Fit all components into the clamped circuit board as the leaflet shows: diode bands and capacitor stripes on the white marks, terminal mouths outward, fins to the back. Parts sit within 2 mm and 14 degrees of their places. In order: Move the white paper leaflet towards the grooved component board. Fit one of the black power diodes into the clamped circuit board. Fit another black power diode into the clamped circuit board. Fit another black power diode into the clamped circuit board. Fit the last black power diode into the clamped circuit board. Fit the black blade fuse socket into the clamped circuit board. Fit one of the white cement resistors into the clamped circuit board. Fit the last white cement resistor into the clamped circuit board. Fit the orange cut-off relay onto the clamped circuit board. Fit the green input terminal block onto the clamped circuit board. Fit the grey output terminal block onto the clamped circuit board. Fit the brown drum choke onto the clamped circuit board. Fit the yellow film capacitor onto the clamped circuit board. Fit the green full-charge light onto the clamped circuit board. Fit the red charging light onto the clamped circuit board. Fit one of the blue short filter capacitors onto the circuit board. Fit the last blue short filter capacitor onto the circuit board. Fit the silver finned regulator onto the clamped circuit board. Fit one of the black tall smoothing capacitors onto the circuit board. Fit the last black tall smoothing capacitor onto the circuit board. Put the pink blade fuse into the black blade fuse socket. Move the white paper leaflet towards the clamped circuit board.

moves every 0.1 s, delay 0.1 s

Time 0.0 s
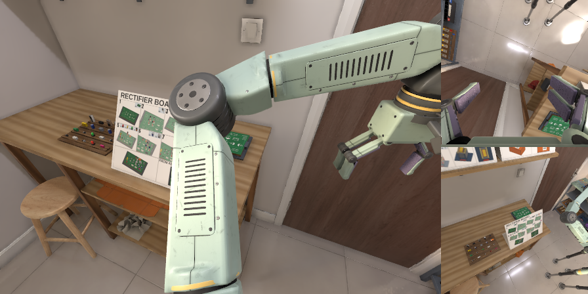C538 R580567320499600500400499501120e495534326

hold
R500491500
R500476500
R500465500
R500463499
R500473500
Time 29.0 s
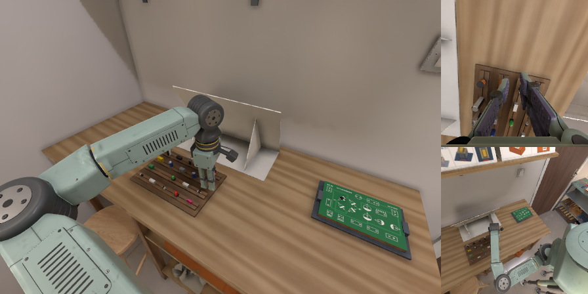C538 R490612354500600500466500406021e426564293

R446500504500509501500
R447500504500509501500e488496473
R449503504500508501500e491489475
R453506503500507500500e492495478
R467510502500505500500
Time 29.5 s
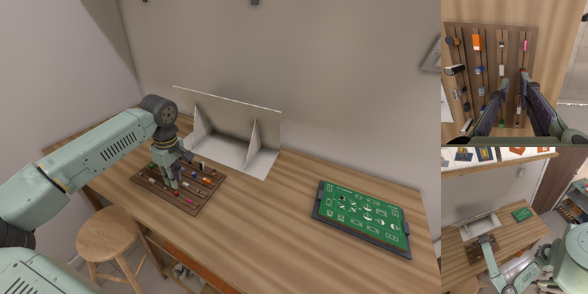C538 R462612356500600500452500413021e419563278

R481514502500503501500
R493512501
R498506500
hold
hold
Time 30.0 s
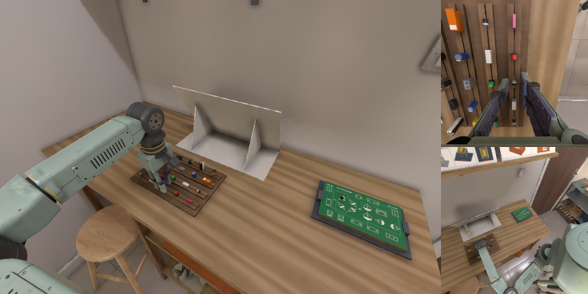C538 R455617356500600500448500414021e417566274

hold
R500505501
R500510501
R500511501
R500508500
hold
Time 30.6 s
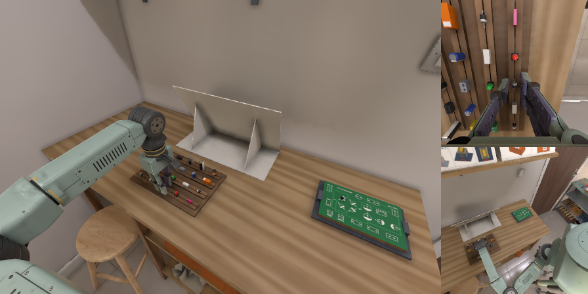C538 R455620356500600500448500414021e417567275

hold
R500500500500500500479
hold
hold
hold
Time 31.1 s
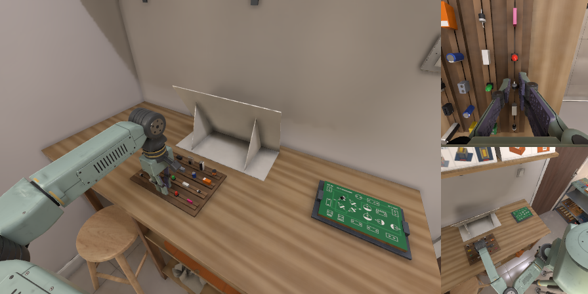C538 R455621356500600500448500414012e417568275

hold
hold
hold
hold
hold
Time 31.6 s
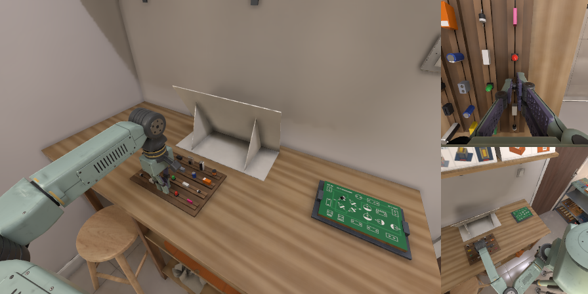C538 R455621356500600500448500414008e417568275

hold
R500497500
R500493500
R500486500
R503480499
R519479497500503500500
R537483495500506500500
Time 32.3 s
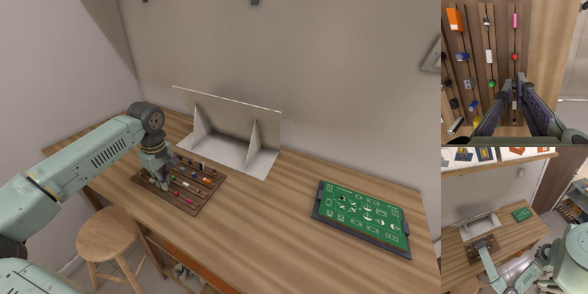C538 R455616356500600500448500414008e417565275

R550490494500508500500
R555496493500509499500
R556499492499509499500
R556499492499508499500
R557499493500509499500
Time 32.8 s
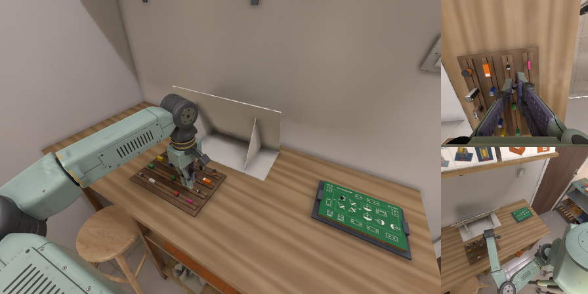C538 R480611353500600500437500422008e422561284

R557500493500509500500
R557500492500509500500
R556500492500508499500
R557500492500509499500
R557500492500509499500
